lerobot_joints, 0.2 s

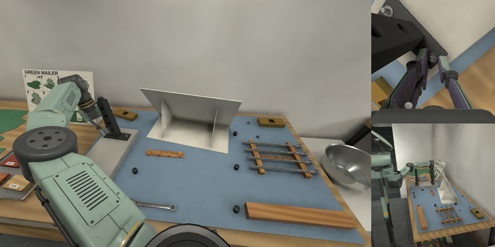R joints -63 103 106 44 60 93 -16, 735 417 68, -2 -18 -98, -60 79 -13, 17. Torso joints 601. Base. Camera 240 3 558, 75 3 -66, 3 -100 0
{"j1.pos": -63.0, "j2.pos": 102.8, "j3.pos": 106.5, "j4.pos": 43.8, "j5.pos": 60.2, "j6.pos": 93.1, "j7.pos": -15.5, "grip.pos": 14, "t1.pos": 600.7, "forward.pos": 0.0, "left.pos": 0.0, "turn_left.pos": 0.0}

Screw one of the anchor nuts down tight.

{"j1.pos": -62.6, "j2.pos": 103.4, "j3.pos": 108.6, "j4.pos": 43.3, "j5.pos": 58.0, "j6.pos": 92.9, "j7.pos": -40.7, "grip.pos": 14, "t1.pos": 600.7, "forward.pos": -0.1, "left.pos": 0.1, "turn_left.pos": 0.0}
